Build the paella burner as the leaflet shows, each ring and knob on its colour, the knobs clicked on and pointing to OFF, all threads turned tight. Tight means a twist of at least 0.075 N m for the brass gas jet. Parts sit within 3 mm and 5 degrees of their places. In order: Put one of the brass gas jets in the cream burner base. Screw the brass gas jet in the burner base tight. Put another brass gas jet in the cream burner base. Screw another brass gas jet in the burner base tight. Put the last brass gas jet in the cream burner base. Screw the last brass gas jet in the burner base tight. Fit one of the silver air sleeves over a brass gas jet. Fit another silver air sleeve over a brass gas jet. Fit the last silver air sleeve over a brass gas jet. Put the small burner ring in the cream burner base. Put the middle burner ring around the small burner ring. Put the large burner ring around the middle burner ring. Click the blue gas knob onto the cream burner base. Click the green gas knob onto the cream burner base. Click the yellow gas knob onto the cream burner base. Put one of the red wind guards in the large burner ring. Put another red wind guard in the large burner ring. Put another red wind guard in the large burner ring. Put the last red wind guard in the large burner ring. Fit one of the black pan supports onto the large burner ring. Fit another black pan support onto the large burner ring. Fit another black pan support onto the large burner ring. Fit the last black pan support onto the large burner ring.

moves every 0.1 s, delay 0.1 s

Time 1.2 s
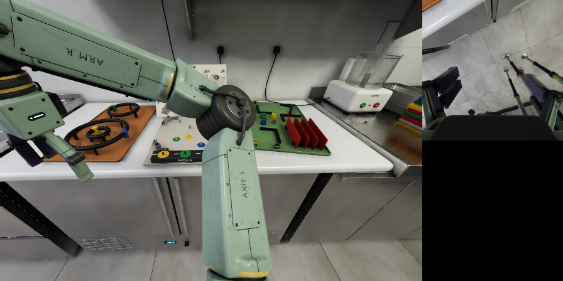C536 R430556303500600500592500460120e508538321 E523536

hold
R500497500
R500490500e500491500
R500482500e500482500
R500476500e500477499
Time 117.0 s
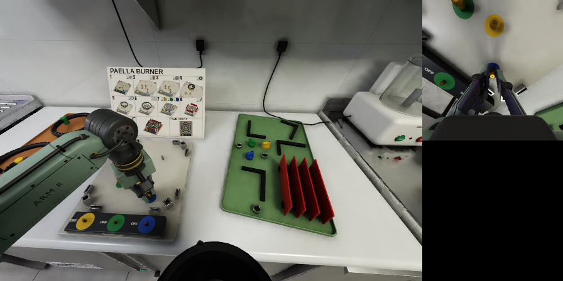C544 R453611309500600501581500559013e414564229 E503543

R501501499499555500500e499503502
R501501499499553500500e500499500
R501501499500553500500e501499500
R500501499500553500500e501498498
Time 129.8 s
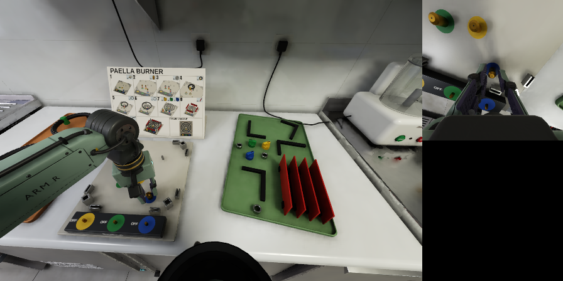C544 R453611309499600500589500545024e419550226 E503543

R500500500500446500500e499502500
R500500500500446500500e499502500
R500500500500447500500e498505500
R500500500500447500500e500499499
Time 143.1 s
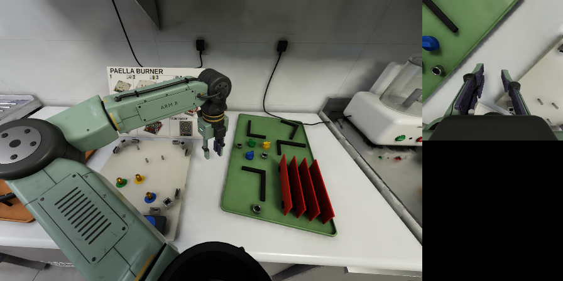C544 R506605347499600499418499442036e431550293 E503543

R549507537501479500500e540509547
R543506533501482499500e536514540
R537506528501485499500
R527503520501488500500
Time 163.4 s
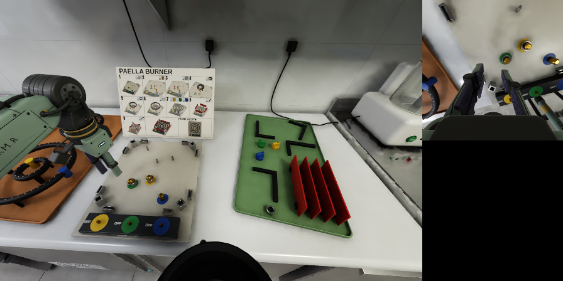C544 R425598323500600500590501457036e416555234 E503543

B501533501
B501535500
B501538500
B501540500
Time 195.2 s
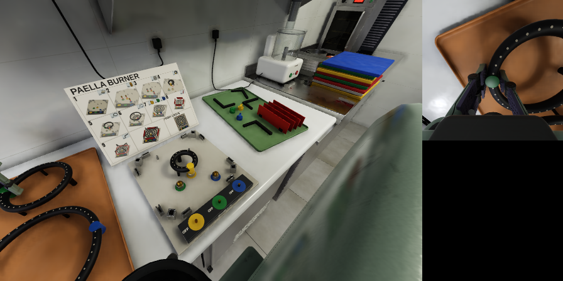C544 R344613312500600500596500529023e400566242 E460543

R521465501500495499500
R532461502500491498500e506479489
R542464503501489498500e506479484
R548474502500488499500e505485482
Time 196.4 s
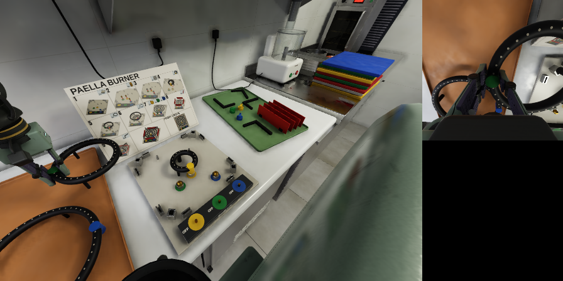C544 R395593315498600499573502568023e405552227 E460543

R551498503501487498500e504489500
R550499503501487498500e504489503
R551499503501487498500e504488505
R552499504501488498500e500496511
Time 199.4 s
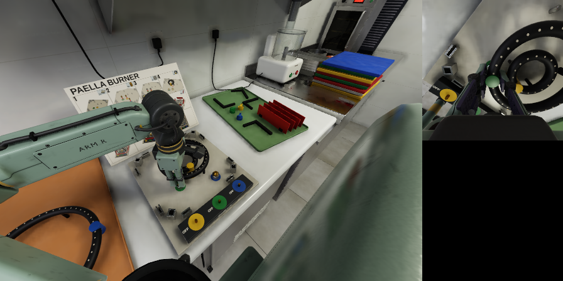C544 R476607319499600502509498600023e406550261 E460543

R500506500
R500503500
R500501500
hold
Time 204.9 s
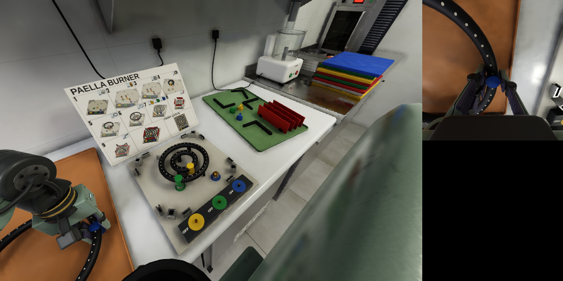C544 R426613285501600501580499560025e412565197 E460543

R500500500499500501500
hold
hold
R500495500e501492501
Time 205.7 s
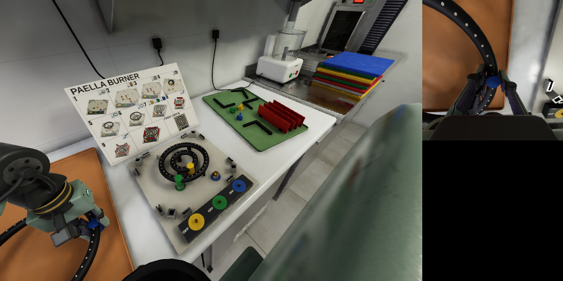C544 R428607286502600501581497558025e413563197 E460543

R528463516498511502500e493470529
R534470519499513502500e493472534
R538481521500514501500e492478538
R539490522499515501500e492480542
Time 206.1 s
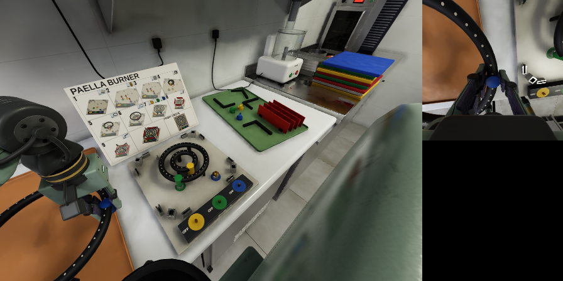C544 R441594293501600501589499545025e410553208 E460543

R538496522499515502500e493482544
R539498522500514502500e496482545
R540499522500514501500e498483548
R540499521500514501500e497492554
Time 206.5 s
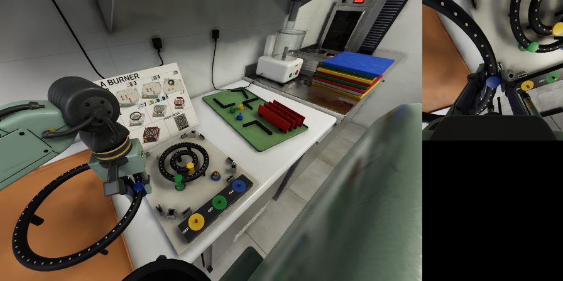C544 R458592302501600500597499524025e407546226 E460543

R539498522500514502500e497499560
R538498522500514502500e504494558
R539499522500514502500e509491555
R539499521500514502500e510500560
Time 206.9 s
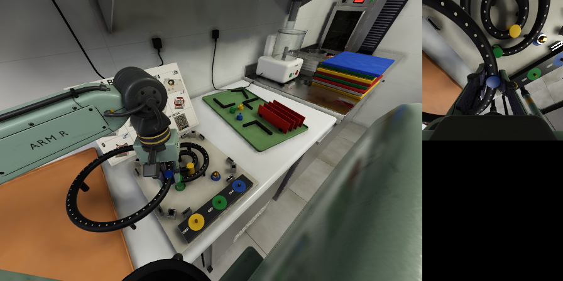C544 R475592312502600499600498503025e407545249 E460543

R538498521501514502500e514502559
R539498522501514501500e520495553
R539499522501514501500e524491547
R535502520501513502500e524496544
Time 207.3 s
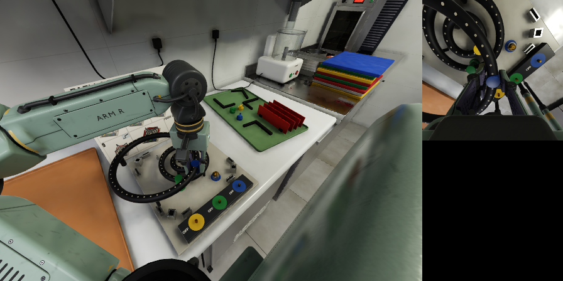C544 R492593321502600499598498481025e412545274 E460543

R531506518501511502500e521510545
R524510514501509502500e517513536
R516514509501506502500e512508522
R508513504e506503510
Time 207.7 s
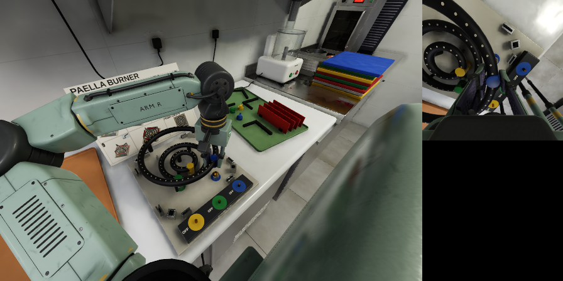C544 R504596327502600499594498466025e421549291 E460543

R503509501e503499504
R499504500e502497501
R499500500e501496500
Re502495500
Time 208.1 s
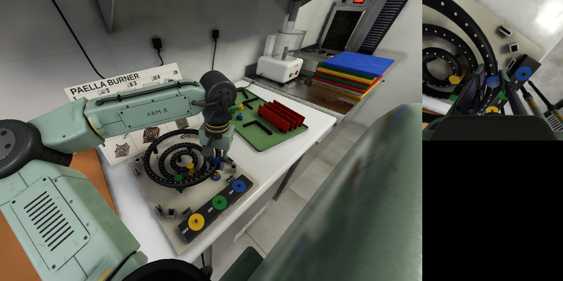C544 R506601328502600499594498465025e422551294 E460543

hold
R500498500501500503500
hold
R500498500501500503500
R499498500501500503500
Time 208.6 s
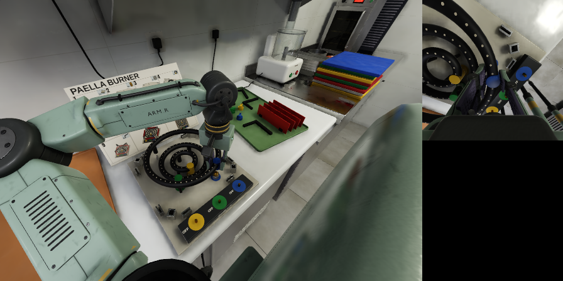C544 R506601328501600499594499465025e422550294 E460543

hold
hold
R500501500
R499505500
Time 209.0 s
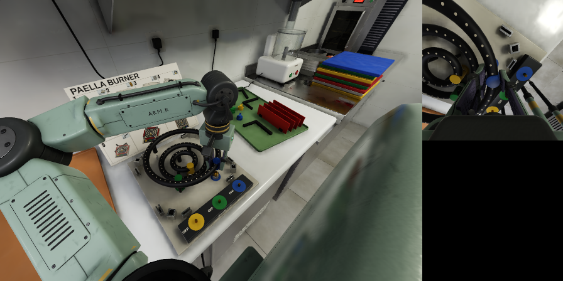C544 R506601328500600499594499465025e422550294 E460543

R499508500
R499510500
R499510500
R499509500
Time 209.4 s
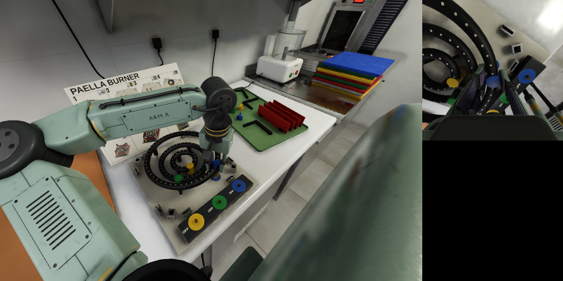C544 R505605328501600499594499465025e422552295 E460543

R500509500
R500508500
R500506500
R499503500
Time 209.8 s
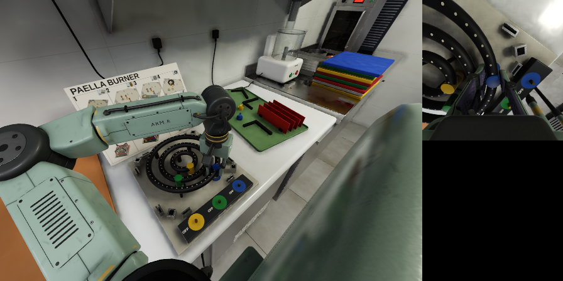C544 R505609328500600499594499465025e421554295 E460543

R500500500
hold
hold
R499500500500500500510
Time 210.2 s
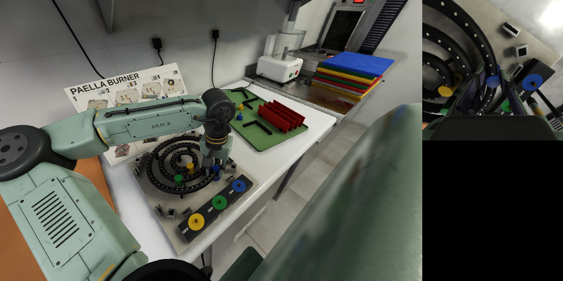C544 R505610328500600500594499465025e421555295 E460543

R499500500500500500505
hold
hold
hold
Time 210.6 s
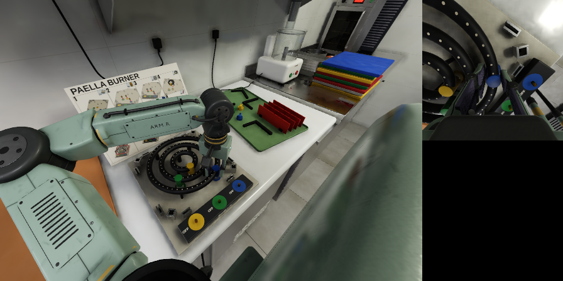C544 R505610329501600499594499465030e421555295 E460543

hold
R500495500
R501488500
R501479500e502488497
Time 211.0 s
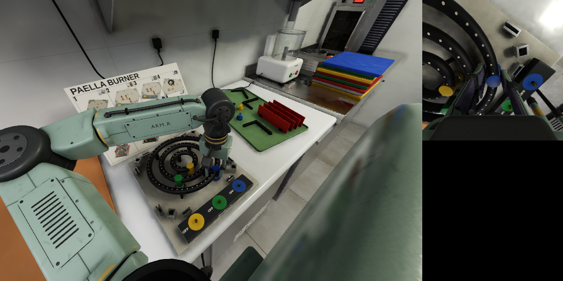C544 R505610329500600499594499465030e421555295 E460543

R499473500e501486495
R494474503e500489494
R487479508500500500496
R475488515
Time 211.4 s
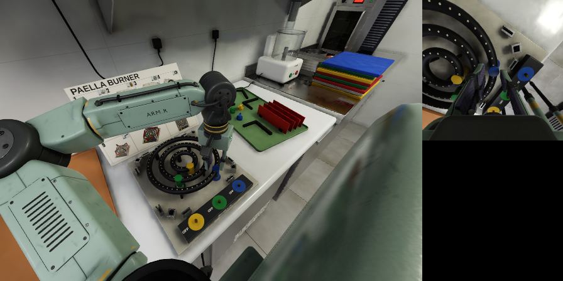C544 R504600329501600500594499465031e422550294 E460543

R463495522
R453500527e484512483
R448501530e486510483
R451500529e489509487
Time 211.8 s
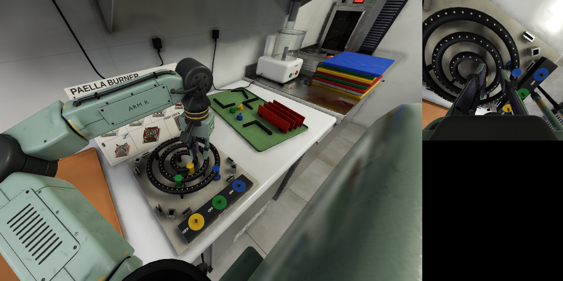C544 R490596338501600499594499465027e416553288 E460543

R457500526e492508491
R469501519e496504495
R481501510e499495494
R492500505e500492495
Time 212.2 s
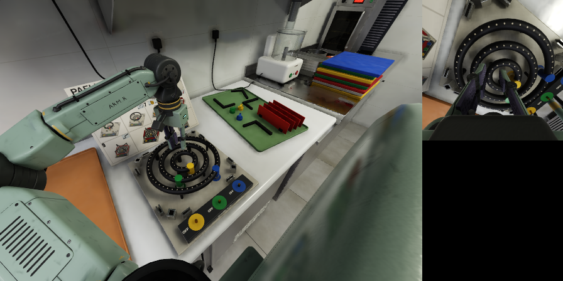C544 R472597349501600499594498465027e413557284 E460543

R498499502
hold
hold
hold
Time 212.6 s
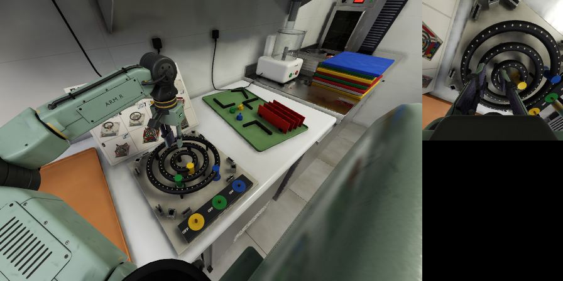C544 R469596350501600500594499465027e413555282 E460543

B499497500
B498493500
B497488500
B496484500
B495481500
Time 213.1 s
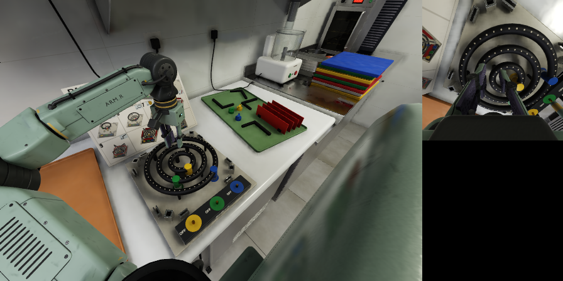C544 R470596350501600500594499465027e413555283 E460543

B494478500
R500500500 B493475500
B492471501
B492468501
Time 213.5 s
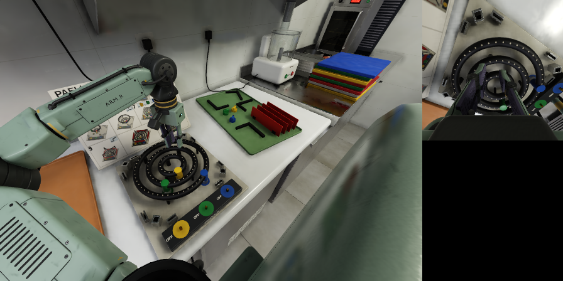C544 R470596350501600500594499465027e413555283 E460543

B491466500
B491464500
B490461500
B489459500
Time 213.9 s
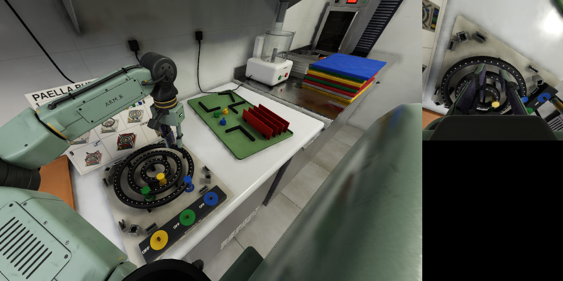C544 R469596350501600500594499465027e413555283 E460543

B489457500
B489457501
B489456501
B488456500
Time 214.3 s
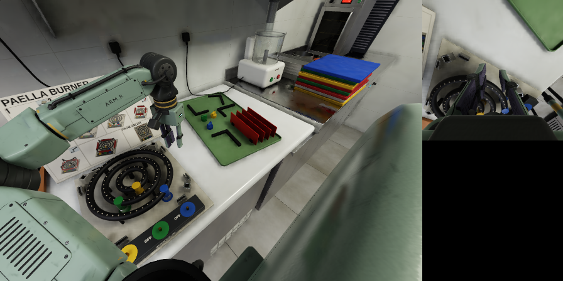C544 R469596350501600500594499465027e413555282 E460543

B488456500
B488456500
B488455501
B488455500
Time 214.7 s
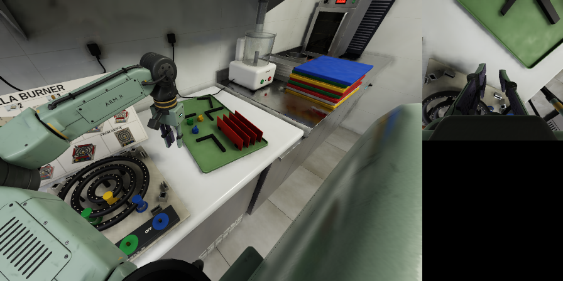C544 R469596350501600500594499465027e413555283 E460543

B489458500
B490460500
B490461501
B490463501
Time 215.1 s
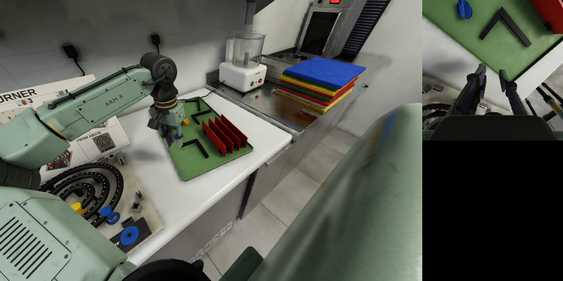C544 R469596350500600500594499465027e413555283 E460543

B491466500
B492467500
B493471500
B493474500
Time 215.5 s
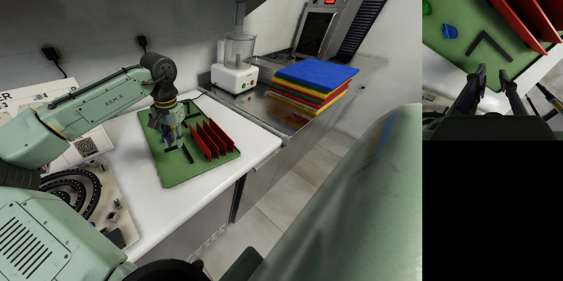C544 R469596350500600500594499465027e413555282 E460543

B494477500
B495480500
B495484500
B496488500
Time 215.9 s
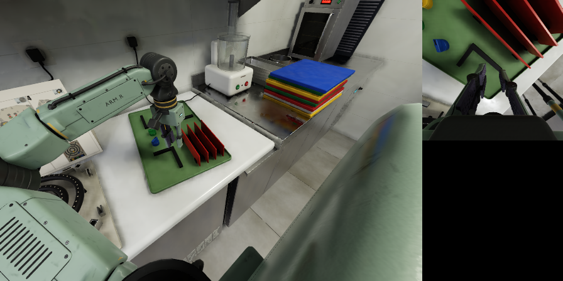C544 R469596350500600500594499465027e413555282 E460543

B498491501
hold
hold
hold
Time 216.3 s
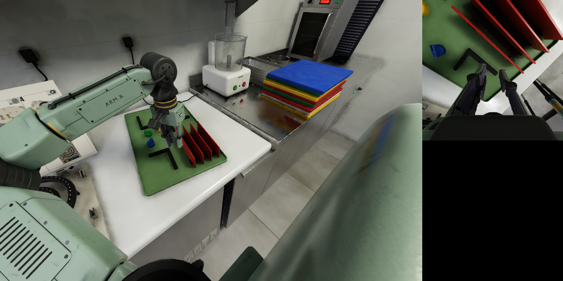C544 R469597350500600500594500465027e412555282 E460543

hold
hold
hold
hold
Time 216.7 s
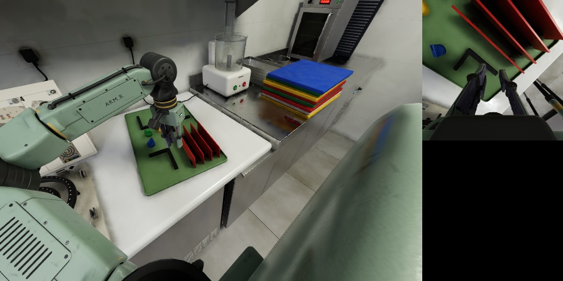C544 R469596350501600500594499465027e413555282 E460543

E507500
E528500
E559500
E593500
E619500
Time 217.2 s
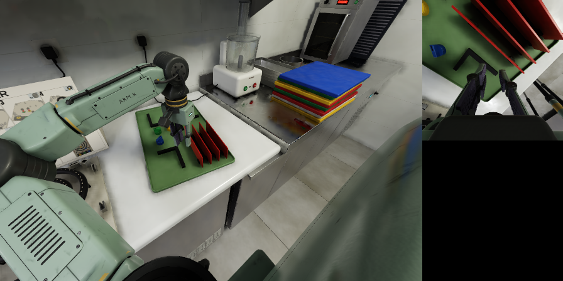C544 R481596353500600500590499456027e418555291 E465543

E632500
E628500
E610500
E579500
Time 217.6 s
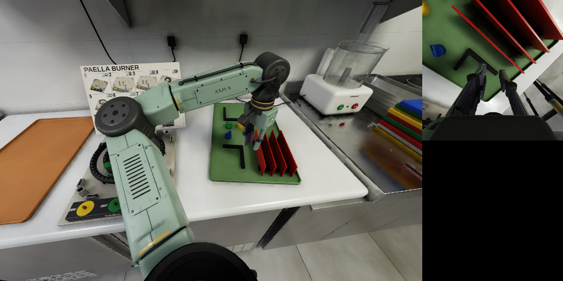C544 R546596345500600499555499417027e461555323 E496543

hold
hold
hold
hold
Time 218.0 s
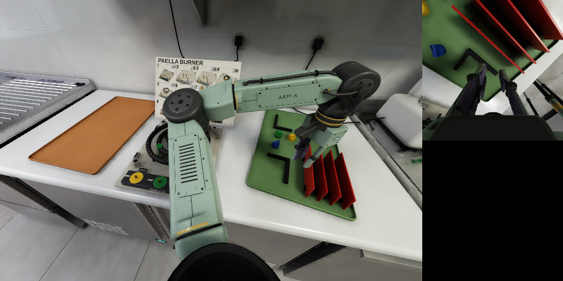C544 R576596329500600499531499405027e488555330 E511543

hold
hold
hold
R499500506
R499502515
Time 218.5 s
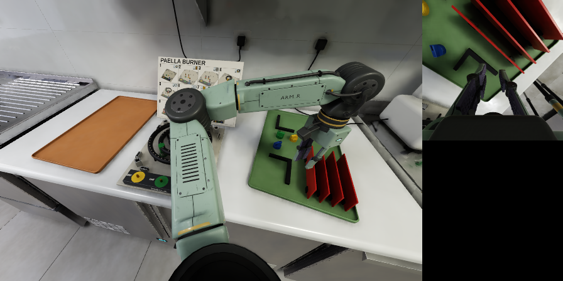C544 R577596328500600499531499405027e488555331 E511543

R498508528500499500500
R497513540
R495518551500499500500e499512503
R494519556501498500500e503509503
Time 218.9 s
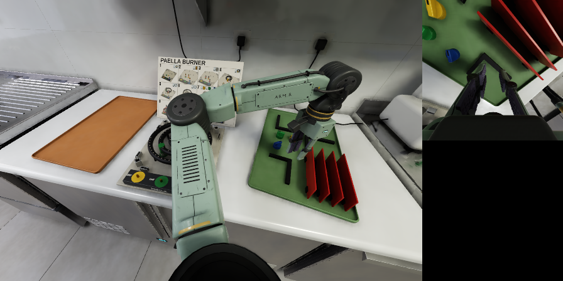C544 R576600342500600499531499405026e488558332 E511543

R495514554e506508503
R496508547e507505502
R497503534501499500500
R498501521
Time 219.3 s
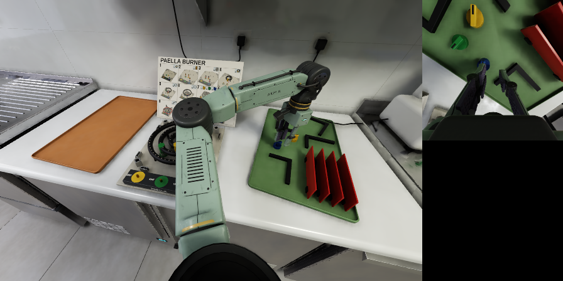C544 R574606364500600499533499406027e490562333 E511543

R499500509
hold
hold
hold
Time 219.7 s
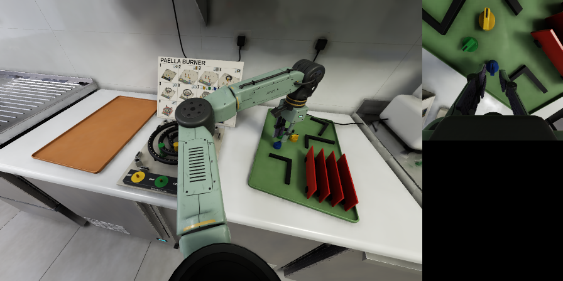C544 R573606367500600499534500406027e492562333 E511543

hold
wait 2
R500505500500501500500
R500510500500502500500
R499515501500502500500
